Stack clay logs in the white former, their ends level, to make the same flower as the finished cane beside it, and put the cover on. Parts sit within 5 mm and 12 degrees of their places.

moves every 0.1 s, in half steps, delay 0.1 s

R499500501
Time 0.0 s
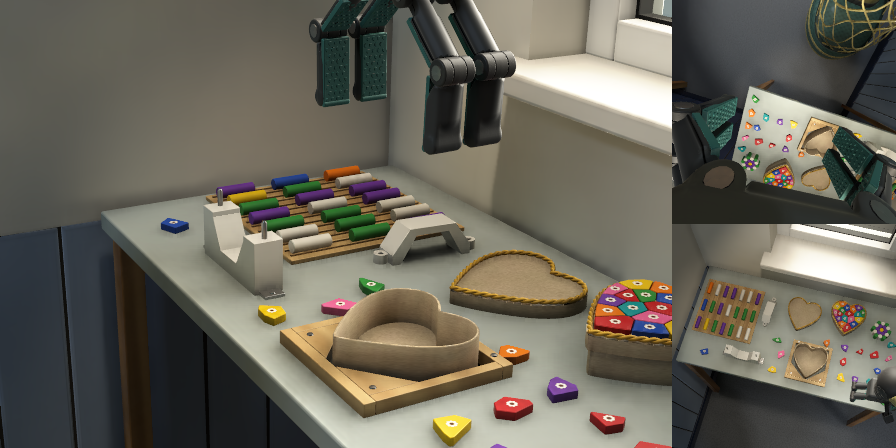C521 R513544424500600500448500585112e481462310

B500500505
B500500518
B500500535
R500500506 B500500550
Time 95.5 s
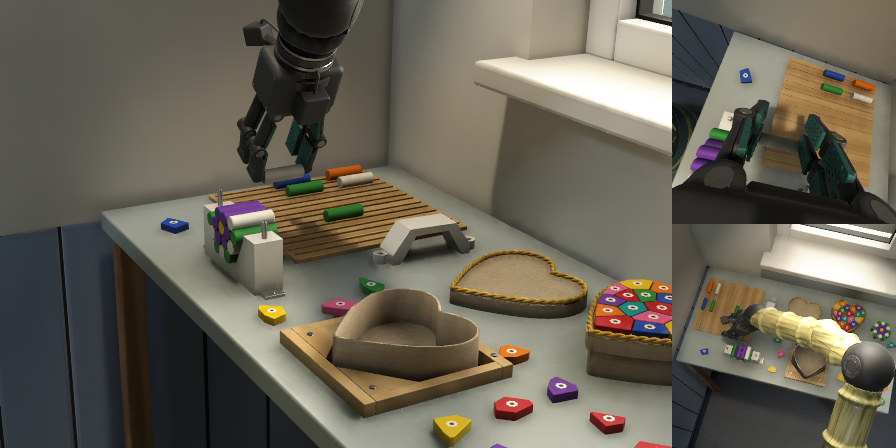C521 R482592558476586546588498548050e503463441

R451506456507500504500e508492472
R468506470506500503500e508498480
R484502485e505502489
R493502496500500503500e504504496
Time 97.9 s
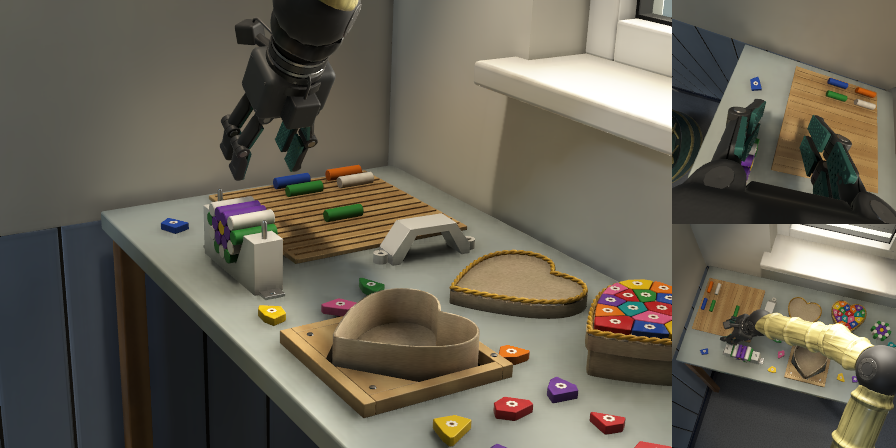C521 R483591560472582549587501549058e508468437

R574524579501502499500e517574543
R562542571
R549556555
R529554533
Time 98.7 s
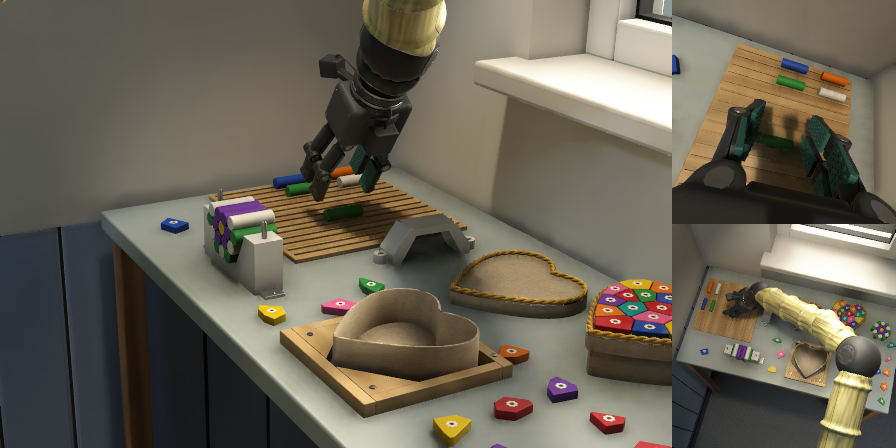C521 R502605581472582550587500548058e512492451

hold
R499502499
R497516500
R497532500501498499500
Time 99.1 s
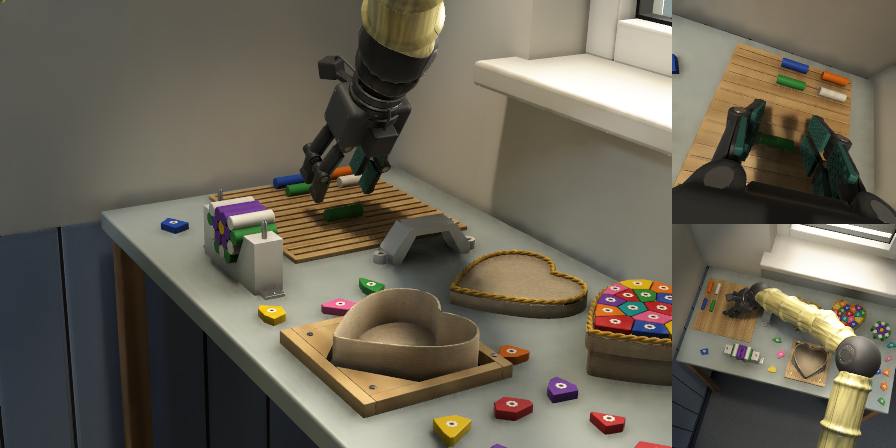C521 R502605581472582550588500548058e512492451

R499532501
R500522500
hold
R499502499
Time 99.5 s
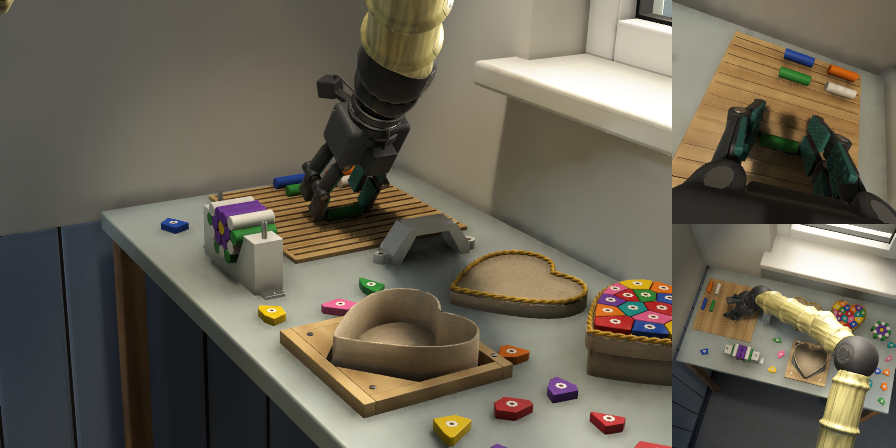C521 R502611581472582550587499549058e513496452

R500498500500500500491
R500500500
hold
hold
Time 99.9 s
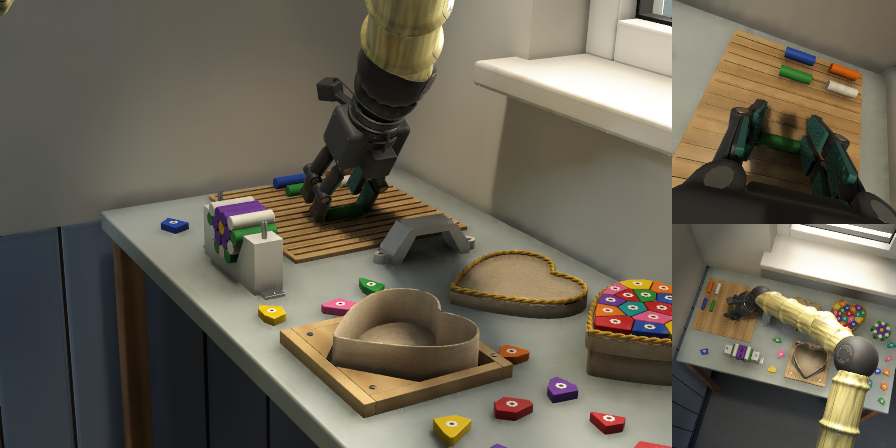C521 R502611581472582550587499549050e513496452

R499500501500500500497
hold
R500496500500500500496
R499478499500500500508e504494490
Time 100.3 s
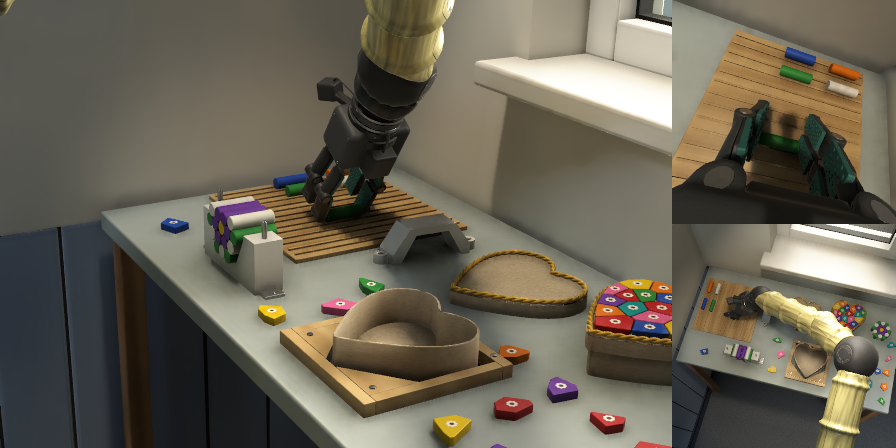C521 R502612581472582550587499549049e513496452

R496458496e502478483
R488432483e497450475
R477420467
R465426447
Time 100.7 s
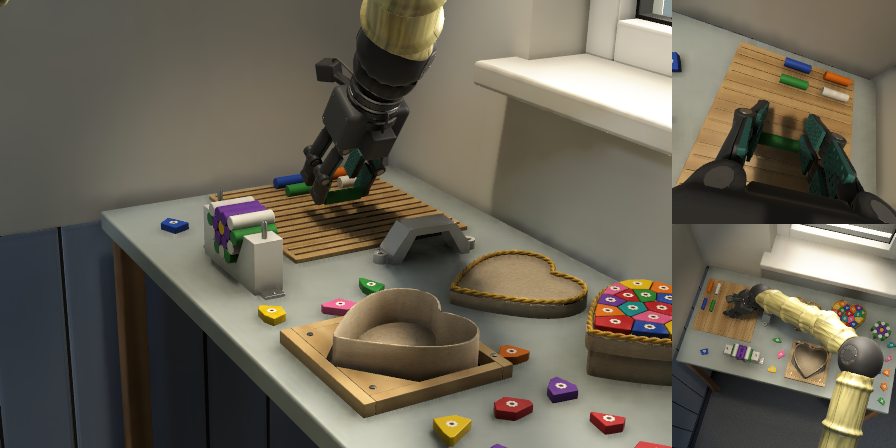C521 R501603579472582550587499549049e513491448

R455442432
R449460421
R447474416e496444441
R443486415
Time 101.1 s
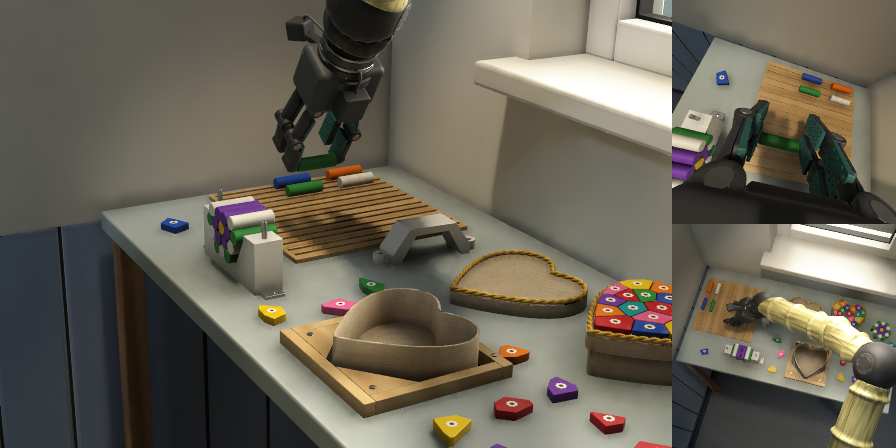C521 R493590566473582551587499549050e511474437

R444494414
R446498418499500501500
R450500428
R463504446
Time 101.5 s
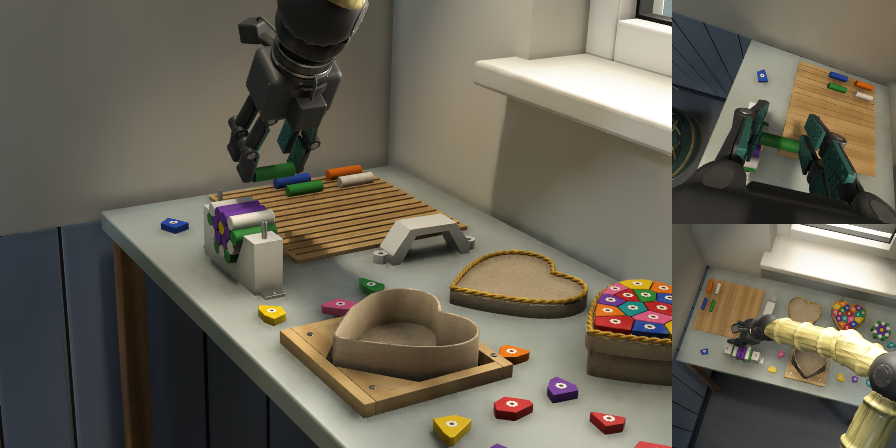C521 R481588547473582551587499548050e508463426

R477508464
R490506482
R496502496
hold
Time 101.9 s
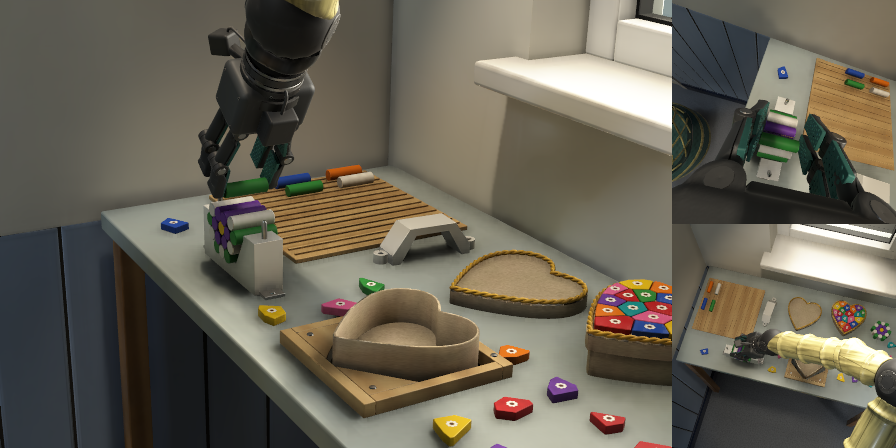C521 R476589539472582550587500549050e507459423

hold
R501512499
R503524497e513522501
R503524497e514522500
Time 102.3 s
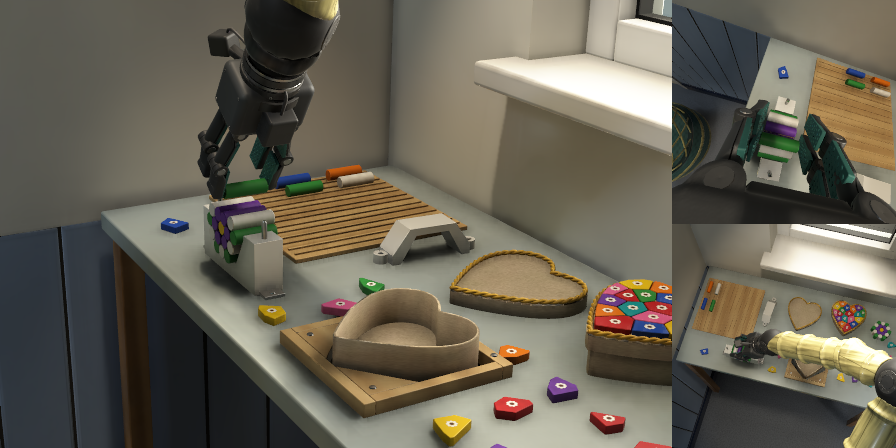C521 R476590538472582550587500549050e507459423

R501516499500500500510e507512501
R499506499500500500508e503504503
Re500498500
hold
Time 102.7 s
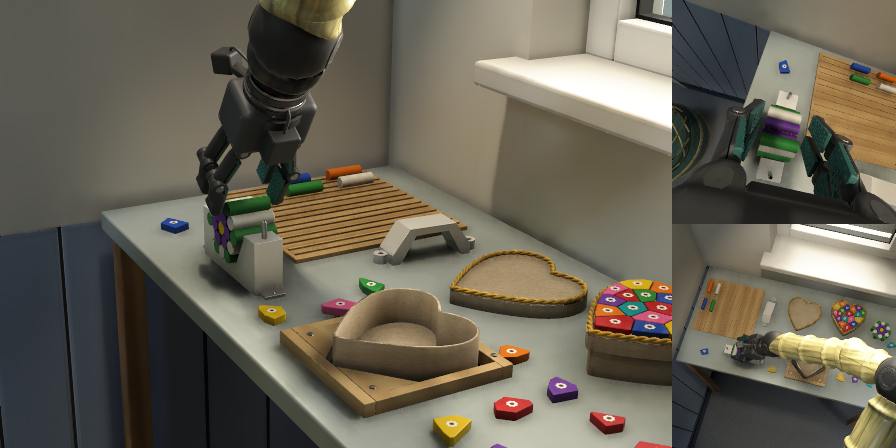C521 R476594538472582550587500549059e509463424

R500496500
R502478504
R505462513
R518464548
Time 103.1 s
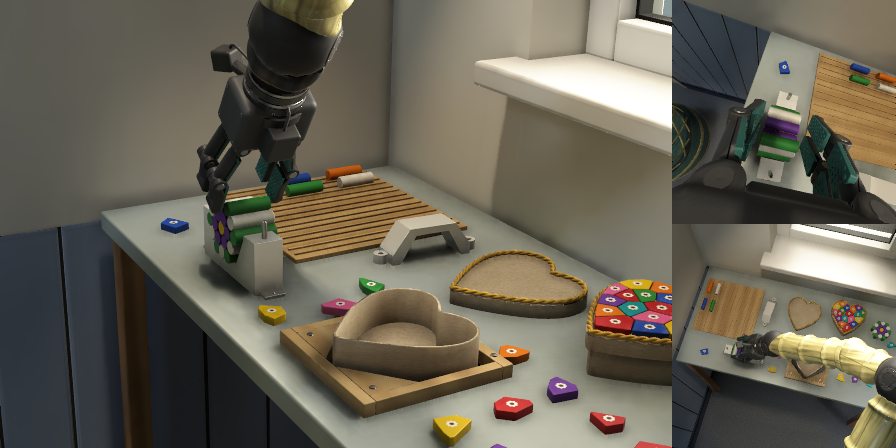C521 R476592538472582550587500549058e508461423

R533478584
R543494605
R545498606e508550561
R542498604
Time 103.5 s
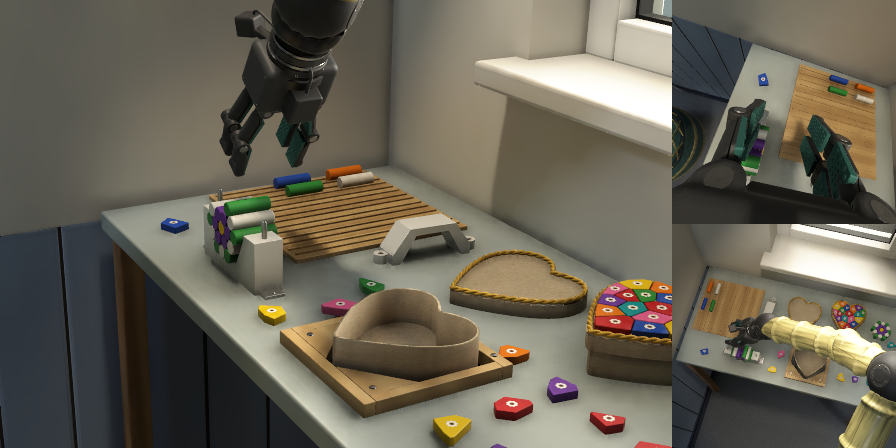C521 R482587554472582550587500549058e508464430

R542500604
R542506607
R542510607e496562571
R542512604
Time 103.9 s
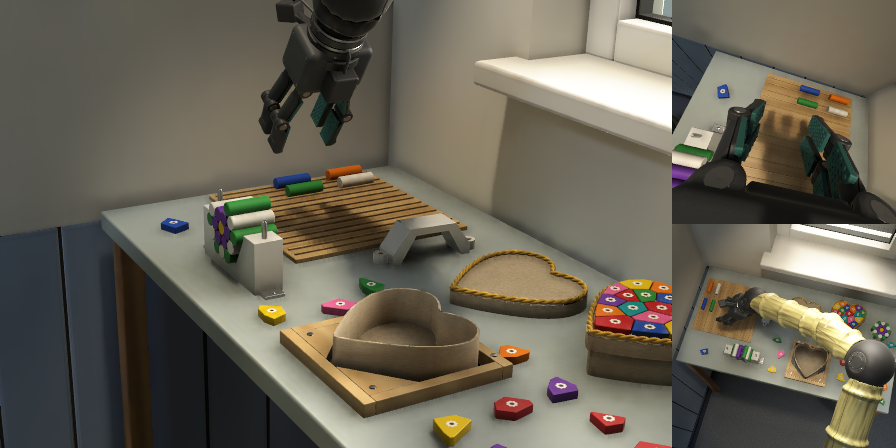C521 R491587576472582550587501549058e508476445

R543518602
R542524604
R539534598e478582578
R533546584e478586570
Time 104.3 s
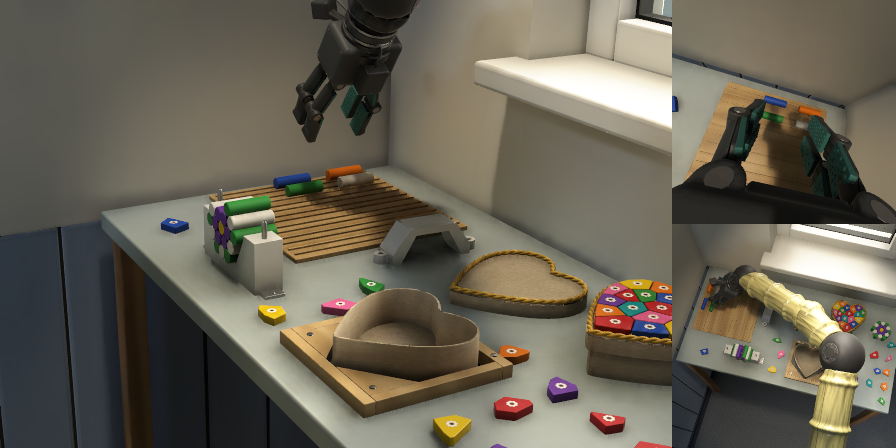C521 R500591598471582549587501549058e505491462

R528556566e477582561
R518552542e484562540
R508542521e492540520
R503522506e499520507
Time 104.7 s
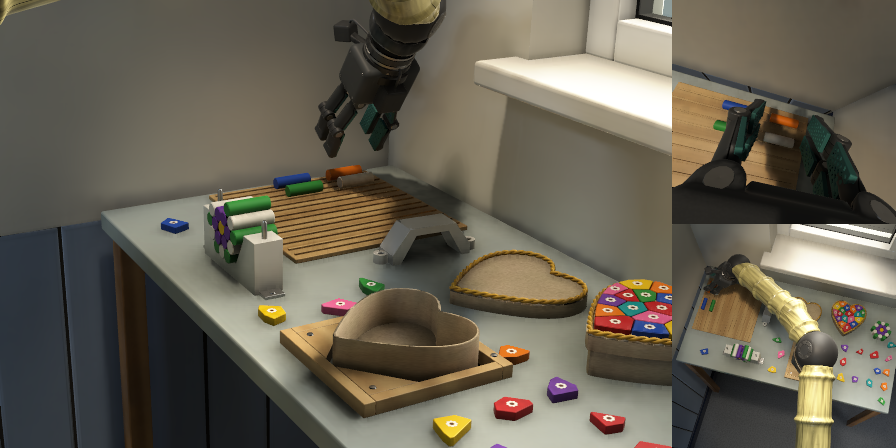C521 R506602613471582550587501549058e500508475

R500506500
hold
hold
R497518500
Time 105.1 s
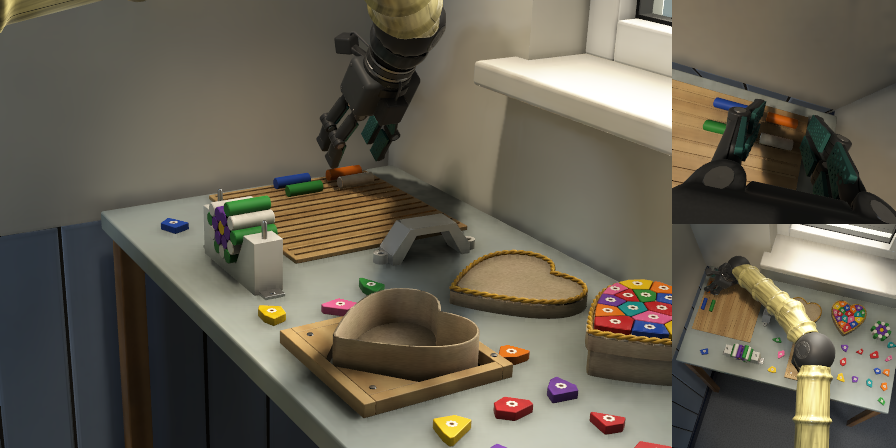C521 R507605614472582550587500549058e500510476

R496536502500498497500
R496536502
R499522501500500500500
R499508499
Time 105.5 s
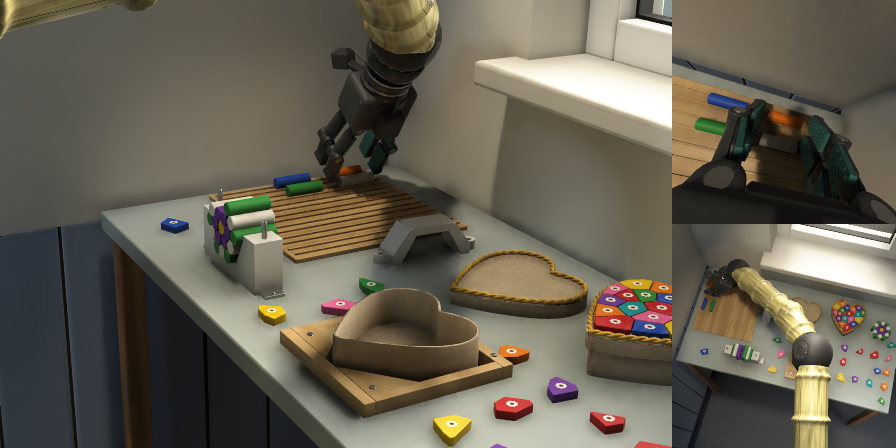C521 R506610614472582550587499550058e500513477

R499502499
hold
R500500500500500500491
hold
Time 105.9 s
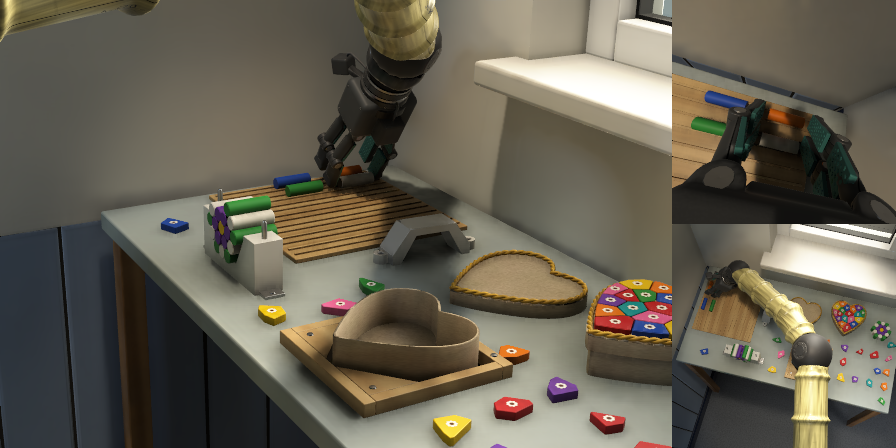C521 R506612614472582550587500549058e500514477

hold
hold
R500496500
R499478499
R496456493
